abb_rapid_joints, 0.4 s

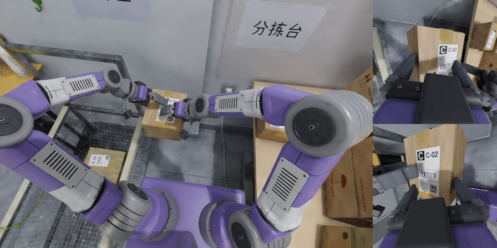R joints -22 29 8 126 14 7 9, 386 106 898, 24 55 -80, 14 -83 -54, 94. L joints 59 24 52 118 -8 36 -14, 433 195 897, 24 -51 -83, -16 -86 49, 94. Torso joints 125. Camera 32 9 1544, 45 6 -89, 14 -99 0
T_ROB_R: MoveAbsJ [-22.4,28.6,8.3,125.6,13.6,6.7,9.4], vmax, fine, tool0;
T_ROB_R: g_MoveTo 94.0;
T_ROB_L: MoveAbsJ [59.2,23.7,52.0,117.6,-7.8,35.7,-13.8], vmax, fine, tool0;
T_ROB_L: g_MoveTo 94.0;
Set_torso [125.0];

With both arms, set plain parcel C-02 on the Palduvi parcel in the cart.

T_ROB_R: MoveAbsJ [-20.9,28.7,10.4,125.1,14.6,6.6,7.7], vmax, fine, tool0;
T_ROB_L: MoveAbsJ [59.8,24.0,53.2,117.6,-6.8,36.4,-13.9], vmax, fine, tool0;
Set_torso [82.7];
